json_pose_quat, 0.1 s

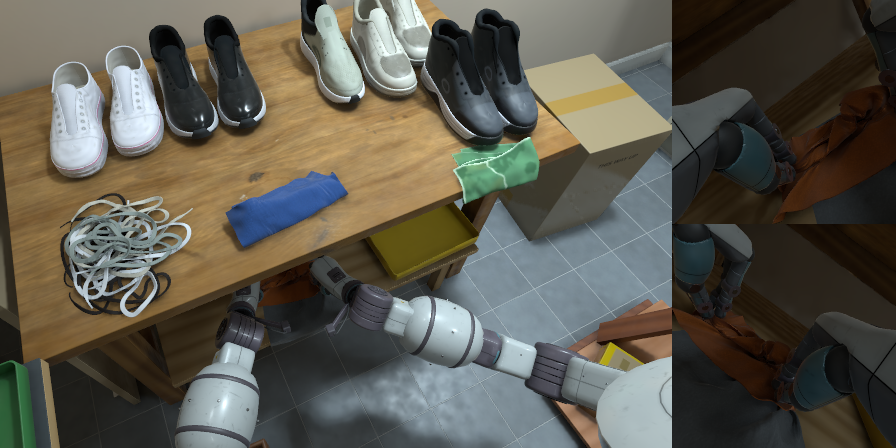R 862 129 385, 37 5 -93, 92 13 37, 0, tips 20 52 154, 30 63 155, 6 59 154. L 920 292 392, 39 -11 -92, -88 26 -40, 0, tips 22 -47 154, 31 -64 155, 6 -61 153. Base. Camera 342 345 1495, 50 -25 -83, -43 -90 1
{"right": {"position": [0.862, 0.129, 0.385], "rotation": [0.125, 0.645, 0.740, 0.144], "gripper": 0.000, "thumb": [0.020, 0.052, 0.154], "index": [0.030, 0.063, 0.155], "middle": [0.006, 0.059, 0.154]}, "left": {"position": [0.920, 0.292, 0.392], "rotation": [0.123, -0.587, 0.783, -0.165], "gripper": 0.000, "thumb": [0.022, -0.047, 0.154], "index": [0.031, -0.064, 0.155], "middle": [0.006, -0.061, 0.153]}, "base": [0.000, 0.000, 0.000]}

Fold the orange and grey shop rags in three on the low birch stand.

{"right": {"position": [0.857, 0.127, 0.383], "rotation": [0.124, 0.645, 0.740, 0.143], "thumb": [0.023, 0.071, 0.147], "index": [0.029, 0.050, 0.150], "middle": [0.006, 0.056, 0.152]}, "left": {"thumb": [0.025, -0.075, 0.142], "index": [0.029, -0.043, 0.146], "middle": [0.007, -0.054, 0.150]}}
